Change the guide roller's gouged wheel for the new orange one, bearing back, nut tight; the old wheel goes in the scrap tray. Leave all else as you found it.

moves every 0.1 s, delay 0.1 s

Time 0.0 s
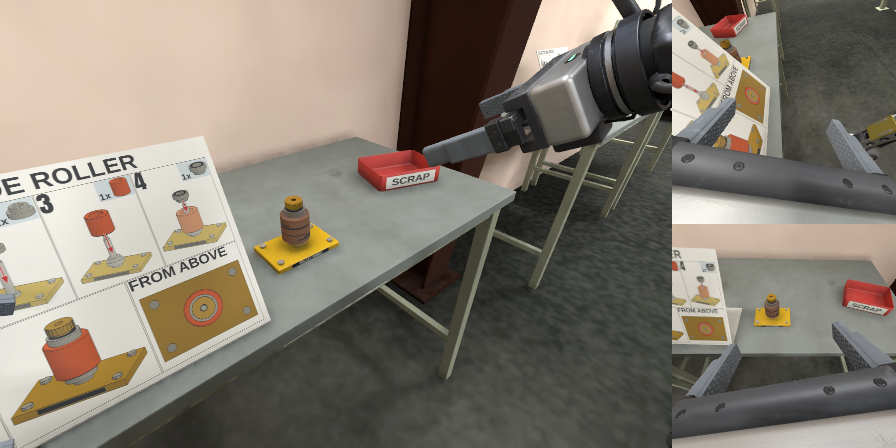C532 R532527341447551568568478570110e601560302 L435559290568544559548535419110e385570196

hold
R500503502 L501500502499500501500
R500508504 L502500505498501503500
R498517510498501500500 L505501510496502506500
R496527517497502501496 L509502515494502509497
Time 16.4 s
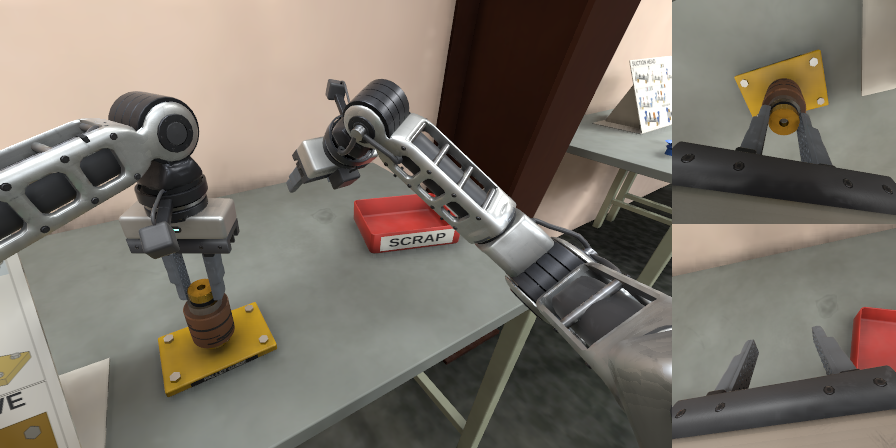C532 R487562383458567561583500557066e564567325 L455578330500600500402500479033e421537268

L500500500500443500500
L500500500500444500500
L500500500500444500500
L500500500500444500500
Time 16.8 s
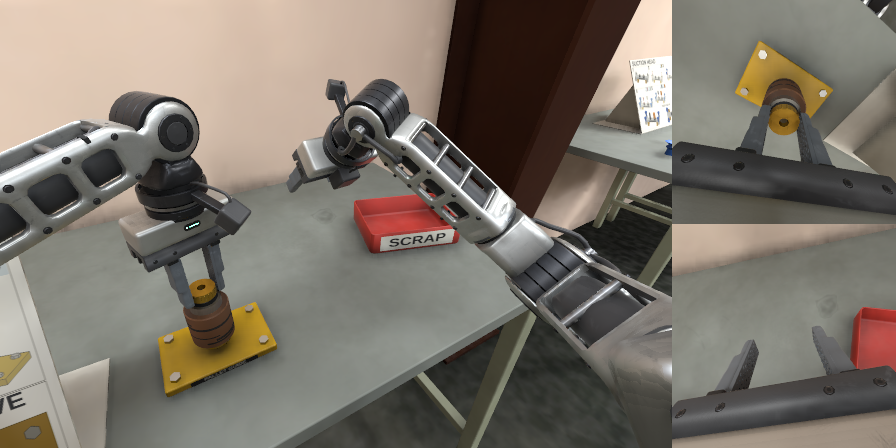C532 R487562383458567561582500557066e564567325 L455578330500600500450500413033e421538268

L500500500500444500500e500500500
L500500500500444500500
L500500500500446500500
L500500500500457500500
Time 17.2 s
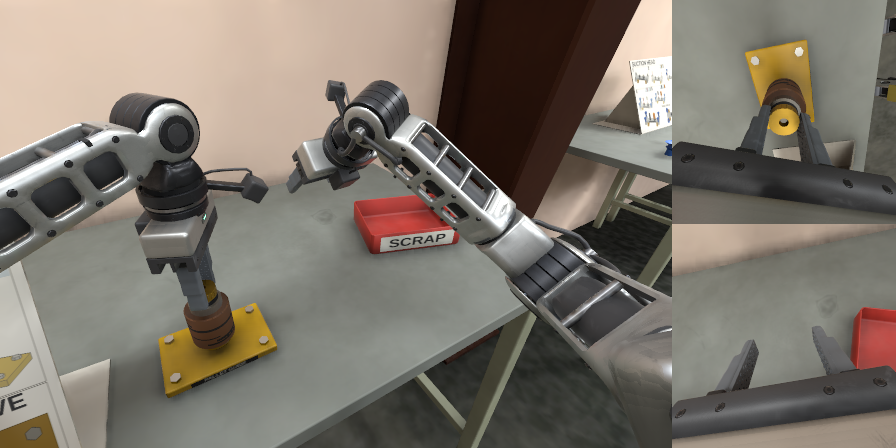C532 R487562383458567561582500557066e564567325 L455579330500600500531500405033e422539269

L500500500500471500510
L500500500500485500500
hold
hold
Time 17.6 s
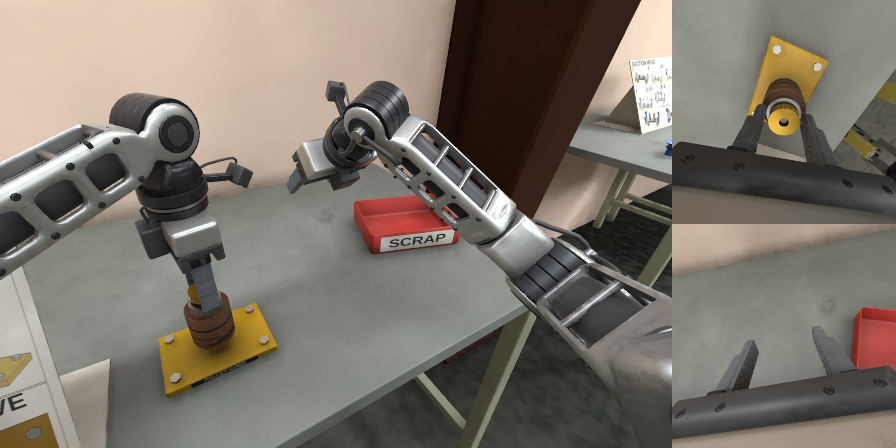C532 R487562383458567561582500557066e564567324 L455579330500600500563500422043e422540269

L500500500500504500500
L500500500500522500500
L500500500500542500500e497495498
L499500500500552500500
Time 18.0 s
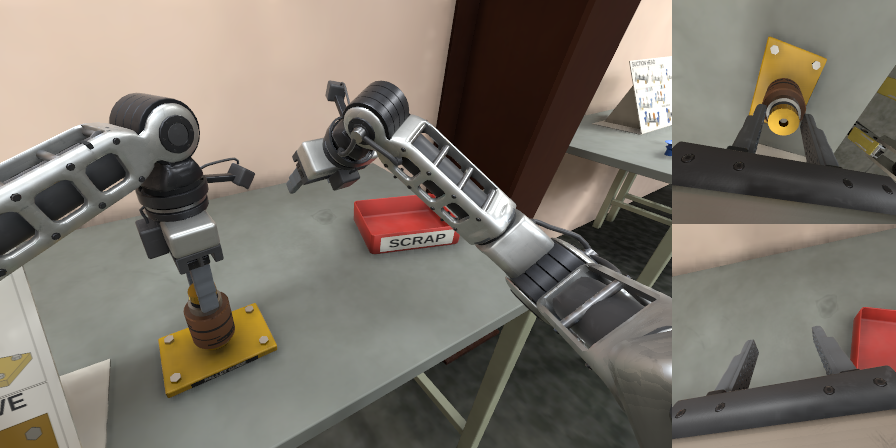C532 R487562383458567561583500557066e564567325 L455579330500600500544500410043e422539269

L499499500500553500500
L500500500500553500500
L501500500500554500500
L500500500500554500500e499496500
